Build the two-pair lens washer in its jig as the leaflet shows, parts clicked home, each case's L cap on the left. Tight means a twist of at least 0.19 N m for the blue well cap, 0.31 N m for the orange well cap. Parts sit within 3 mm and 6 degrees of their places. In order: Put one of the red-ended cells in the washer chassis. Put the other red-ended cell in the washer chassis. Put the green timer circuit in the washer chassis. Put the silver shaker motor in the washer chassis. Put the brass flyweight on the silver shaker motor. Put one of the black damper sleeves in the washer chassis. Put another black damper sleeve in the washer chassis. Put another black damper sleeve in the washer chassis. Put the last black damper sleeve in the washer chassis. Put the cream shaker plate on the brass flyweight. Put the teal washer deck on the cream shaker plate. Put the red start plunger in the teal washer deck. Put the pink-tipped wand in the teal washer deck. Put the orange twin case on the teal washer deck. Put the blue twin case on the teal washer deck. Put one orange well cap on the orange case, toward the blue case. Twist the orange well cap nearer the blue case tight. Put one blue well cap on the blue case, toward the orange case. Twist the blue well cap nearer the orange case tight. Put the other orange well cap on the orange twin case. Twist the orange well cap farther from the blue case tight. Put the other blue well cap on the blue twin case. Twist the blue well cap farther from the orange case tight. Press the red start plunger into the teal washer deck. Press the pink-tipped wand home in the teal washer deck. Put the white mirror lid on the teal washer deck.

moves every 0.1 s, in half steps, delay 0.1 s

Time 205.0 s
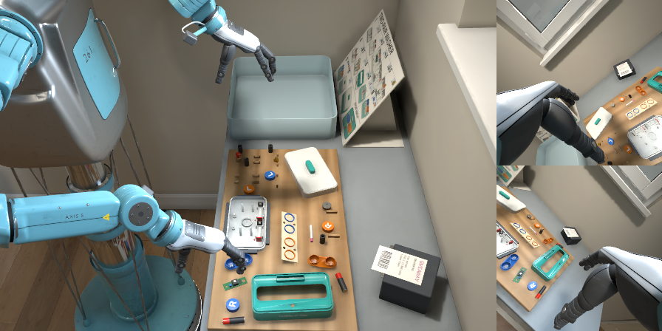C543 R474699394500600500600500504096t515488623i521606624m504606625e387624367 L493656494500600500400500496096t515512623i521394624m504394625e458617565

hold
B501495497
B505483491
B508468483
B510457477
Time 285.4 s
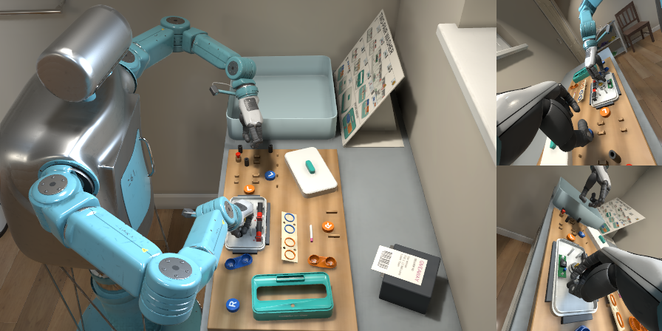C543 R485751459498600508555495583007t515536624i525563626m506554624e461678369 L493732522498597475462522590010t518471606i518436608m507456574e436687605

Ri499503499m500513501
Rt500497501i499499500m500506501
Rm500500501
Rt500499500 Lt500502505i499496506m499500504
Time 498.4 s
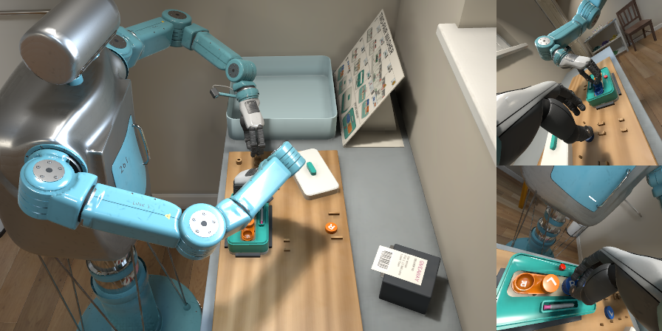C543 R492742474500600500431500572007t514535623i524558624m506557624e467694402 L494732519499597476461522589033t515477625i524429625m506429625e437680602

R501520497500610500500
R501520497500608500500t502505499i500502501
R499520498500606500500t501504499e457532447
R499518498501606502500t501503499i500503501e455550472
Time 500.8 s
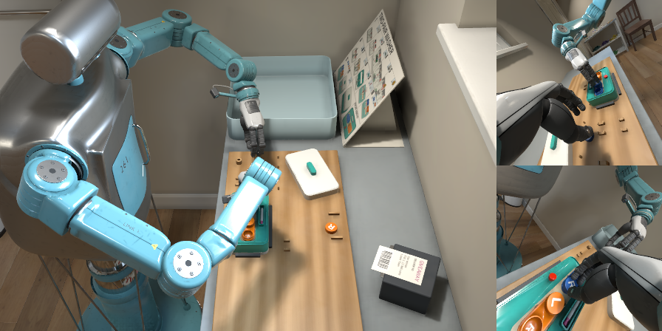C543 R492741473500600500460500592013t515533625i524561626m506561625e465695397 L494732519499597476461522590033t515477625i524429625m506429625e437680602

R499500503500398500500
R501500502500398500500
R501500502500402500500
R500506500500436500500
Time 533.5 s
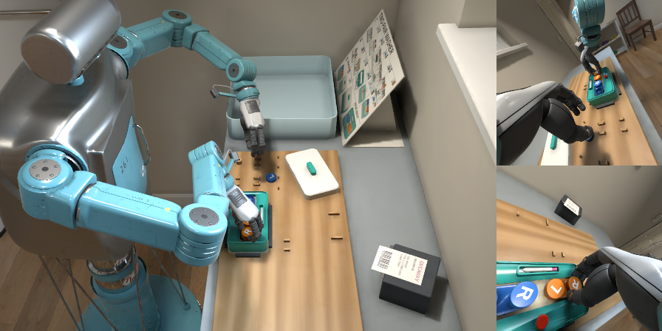C543 R490745453502600501568499426025t514526625i525566626m507566625e471682401 L494732519499597476461522590033t515477625i524429625m506429625e437680602

R500502500498496501500t500498500i500502500m500502500e505478504
R500500500498462501500t500497500i500502500m500503500e502470482
R500500500498428504500t500495500i500507500m500507501
R500500500498412504500t500495500i499505500m500507501
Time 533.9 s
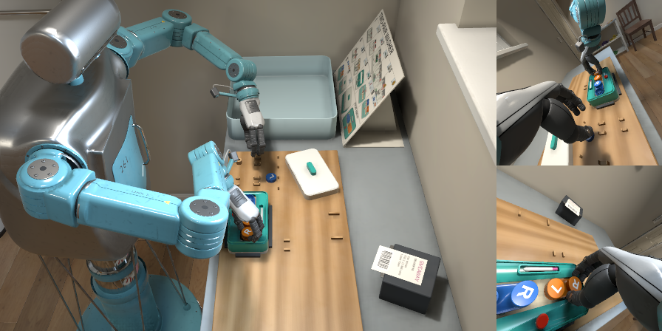C543 R490744454501600500580499440030t515524625i525568626m507569625e472676398 L494732519499597475461522589033t515477625i524429625m506429625e437680602

R500500500498408501500t500496500i499503500m500504501
R499500498500406500500m499500500
R499500498501406502500t500501500m500498500
R500500500501408502500i500499500e469460432
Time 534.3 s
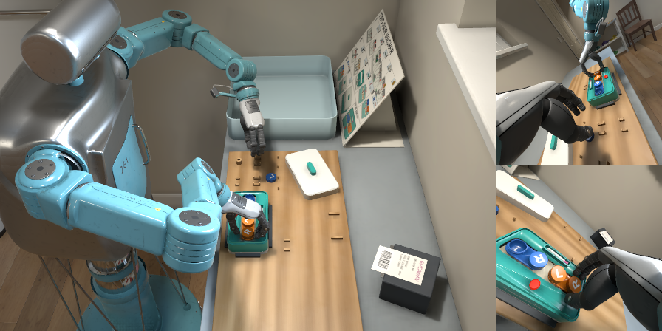C543 R490744453500600499600500504038t515520625i524573626m506573626e467669382 L494732519499597475461522589033t515477625i524429625m506429625e437680602

R500498500502414499500t500504500i500496500m500497500
R500498500502446499500t500506500i500494500m500494500
R500500500501480502500i500494500
Rt500505500i500494500m500494500
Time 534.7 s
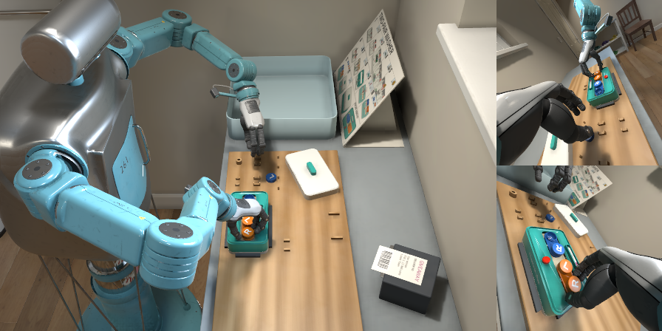C543 R490744453501600500586500551029t515524625i524568626m506568626e463663375 L494732519499597476461522589033t515477625i524429625m506429625e437680602

Rt500500499i500499500m500494500
Rt500504499i500497499m500498499
R500500500500506500500t501510498i499494498m500497498
R500500500500538500500t501514497i499493498m500496497e511516519
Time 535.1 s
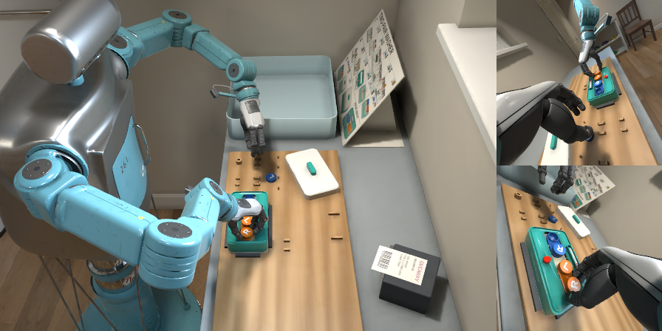C543 R490744453500600500586500551026t515524624i524566626m506565626e463663375 L494732519499597476461522590033t515477625i524429625m506429625e437680602

R501500502500574500500
R499500503500590500500t502513497m500495498e530540559
R499502503500594500500t503514496i499492498m499494498
R501500502499594498500t504516496e528540578
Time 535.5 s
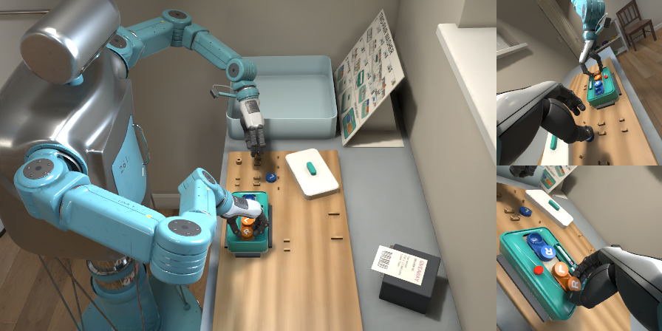C543 R490744453499600500600501501025t514526624i524566626m507565625e468671386 L494732519499597476461522590033t515477625i524429625m506429625e437680602

R501500502499592498500i499491498m499493498
R499500503500592500500m500493498e516532571
R499500503500588500500t502512497i499493498m500495498e515514569
R499500503497554499500t501504499i499498499m500498499
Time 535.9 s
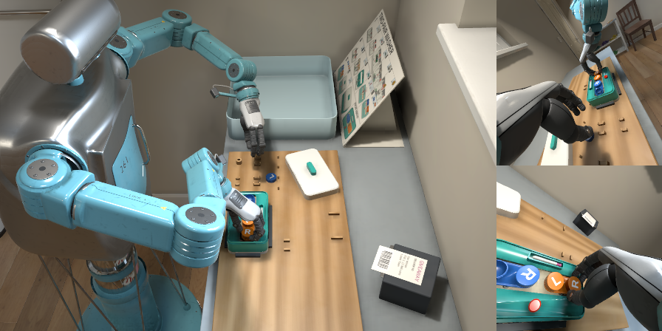C543 R490744453500600501578501438024t514527624i525566626m506565625e472677401 L494732519499597476461522590033t515477625i524429625m506429625e437680602

R501500502498520501500t500499500i500501500m500501500
Rt500498500i500501500m500501500
R500500500500494500500t500498500i500502500m500502500
R500500500500462500500t501498500i500502500m500503500
